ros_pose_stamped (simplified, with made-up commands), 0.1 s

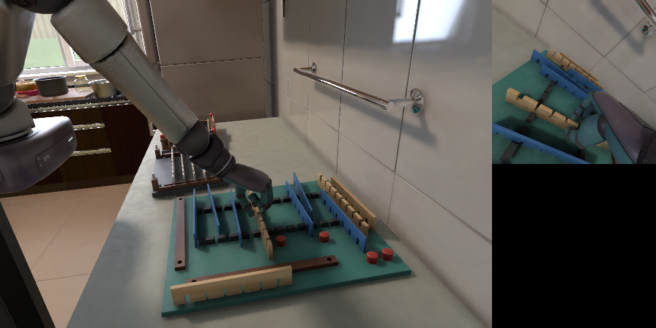R 575 -35 46, 8 0 -100, 99 -8 8, 5, tips 15 32 124, 16 60 126, 6 44 74, -10 40 66, -21 39 60. Base. Camera 490 -651 437, 10 91 -40, 99 -13 -6
pose: {position: {x: 0.5752, y: -0.0348, z: 0.0461}, orientation: {x: 0.734, y: 0.678, z: 0.027, w: 0.028}}
gripper: {position: 0.0049}
thumb: {thumb_x: 0.0155, thumb_y: 0.0321, thumb_z: 0.1243}
index: {index_x: 0.0156, index_y: 0.0604, index_z: 0.1255}
middle: {middle_x: 0.0065, middle_y: 0.0435, middle_z: 0.0738}
ring: {ring_x: -0.0100, ring_y: 0.0398, ring_z: 0.0660}
little: {little_x: -0.0215, little_y: 0.0387, little_z: 0.0598}
base: {forward: 0.0000, left: 0.0000, turn_left: 0.000}

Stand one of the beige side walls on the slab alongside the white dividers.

pose: {position: {x: 0.5753, y: -0.0347, z: 0.0459}, orientation: {x: 0.734, y: 0.678, z: 0.027, w: 0.029}}
gripper: {position: 0.0000}
thumb: {thumb_x: 0.0154, thumb_y: 0.0353, thumb_z: 0.1243}
index: {index_x: 0.0166, index_y: 0.0554, index_z: 0.1255}
middle: {middle_x: 0.0065, middle_y: 0.0436, middle_z: 0.0740}
ring: {ring_x: -0.0103, ring_y: 0.0399, ring_z: 0.0655}
little: {little_x: -0.0212, little_y: 0.0387, little_z: 0.0599}
